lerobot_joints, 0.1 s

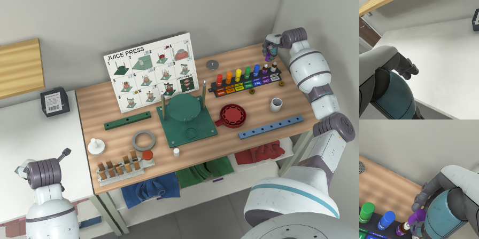R joints -26 59 63 67 54 -65 5, 242 -1073 175, 1 1 -100, 58 -81 -1, 17, tips 21 39 152, 33 76 154, 9 76 154. L joints 69 13 -48 85 27 -94 45, 808 -34 289, 0 0 -100, -100 0 0, 119, tips 21 14 152, 30 -130 154, 6 -130 154. Torso joints 569. Base. Camera 157 163 1406, 23 -48 -84, -91 -41 -1
{"right_j1.pos": -26.4, "right_j2.pos": 59.3, "right_j3.pos": 63.0, "right_j4.pos": 67.3, "right_j5.pos": 53.8, "right_j6.pos": -64.9, "right_j7.pos": 5.1, "right_grip.pos": 14, "right_thumb_x.pos": 20.8, "right_thumb_y.pos": 38.9, "right_thumb_z.pos": 152.4, "right_index_x.pos": 33.4, "right_index_y.pos": 76.2, "right_index_z.pos": 154.3, "right_middle_x.pos": 8.5, "right_middle_y.pos": 76.5, "right_middle_z.pos": 154.2, "left_j1.pos": 68.8, "left_j2.pos": 12.7, "left_j3.pos": -48.2, "left_j4.pos": 85.5, "left_j5.pos": 26.7, "left_j6.pos": -93.7, "left_j7.pos": 45.2, "left_grip.pos": 100, "left_thumb_x.pos": 21.4, "left_thumb_y.pos": 13.5, "left_thumb_z.pos": 151.9, "left_index_x.pos": 29.9, "left_index_y.pos": -129.7, "left_index_z.pos": 153.6, "left_middle_x.pos": 5.8, "left_middle_y.pos": -130.2, "left_middle_z.pos": 154.5, "t1.pos": 568.7, "forward.pos": 0.0, "left.pos": 0.0, "turn_left.pos": 0.0}

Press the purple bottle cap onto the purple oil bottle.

{"right_j1.pos": -25.6, "right_j2.pos": 59.8, "right_j3.pos": 61.8, "right_j4.pos": 65.3, "right_j5.pos": 53.4, "right_j6.pos": -63.3, "right_j7.pos": 4.6, "right_grip.pos": 2, "right_thumb_x.pos": 23.4, "right_thumb_y.pos": 58.2, "right_thumb_z.pos": 145.7, "right_index_x.pos": 31.6, "right_index_y.pos": 66.0, "right_index_z.pos": 151.1, "right_middle_x.pos": 8.8, "right_middle_y.pos": 65.8, "right_middle_z.pos": 150.0, "left_j1.pos": 68.8, "left_j2.pos": 12.7, "left_j3.pos": -48.2, "left_j4.pos": 85.5, "left_j5.pos": 26.8, "left_j6.pos": -93.8, "left_j7.pos": 45.2, "left_grip.pos": 100, "left_thumb_x.pos": 21.3, "left_thumb_y.pos": 13.5, "left_thumb_z.pos": 151.9, "left_index_x.pos": 30.0, "left_index_y.pos": -129.5, "left_index_z.pos": 153.6, "left_middle_x.pos": 5.8, "left_middle_y.pos": -130.1, "left_middle_z.pos": 154.5, "t1.pos": 568.8, "forward.pos": 0.0, "left.pos": 0.0, "turn_left.pos": 0.0}
